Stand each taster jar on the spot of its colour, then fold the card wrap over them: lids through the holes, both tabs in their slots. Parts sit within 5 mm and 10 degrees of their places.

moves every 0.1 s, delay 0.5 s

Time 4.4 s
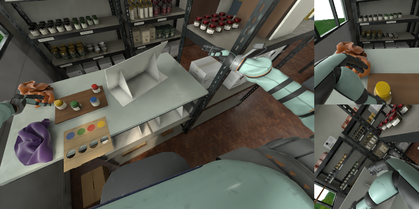C555 R556562364401490514511522597081t513490603i518589604m503590605e627570268 L350621337538579548579499439070t513502605i518419605m504419605e378588231

hold
hold
L501497499
hold
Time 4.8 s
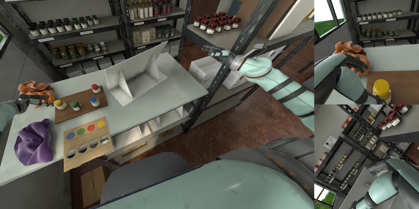C555 R556562364401490513511522597081t513490603i518589604m503590605e627570268 L351623338536581546579500438070t513502605i518419605m504419605e379588233

hold
L500498498
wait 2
L501505501t500496500i500504500m500505500
L503511503
L504514505t500496500i500504500m500505500
L504515505t500496500i500504500m500505500
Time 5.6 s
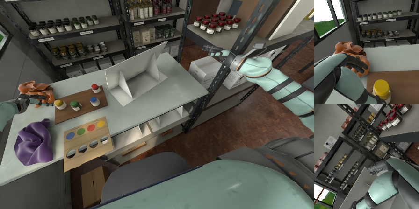C555 R556562364401490513511522597081t513490603i518589604m503590605e627570269 L351622338536581546579500438070t513502605i518419605m504419605e379588233

L504515505t500496500i500504500m500505500
L504514504t500496500i500504500m500505500
L504512503t500496500i500504500m500505500
L503509503t500496500i500504500m500505500
